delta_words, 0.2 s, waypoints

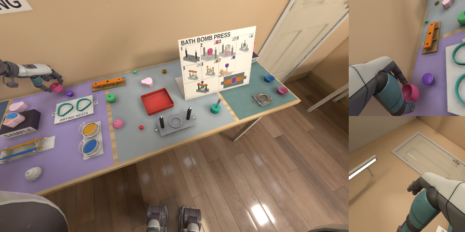R 465 -63 302, -73 -5 68, 68 -20 71, 119, tips 21 -14 152, 30 130 154, 6 130 155. L -667 530 522, -18 98 11, -50 1 -87, 27, tips 21 -24 153, 22 -89 155, 9 -55 80. Base. Head 4 59. Camera 591, 0 85 52, 100 0 0

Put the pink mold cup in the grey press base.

R down 1 tipaway 0 L right 50 up 40 near 20 tipnear 1 cw 7 close 15t501485498i502514498m500499499 B500500500
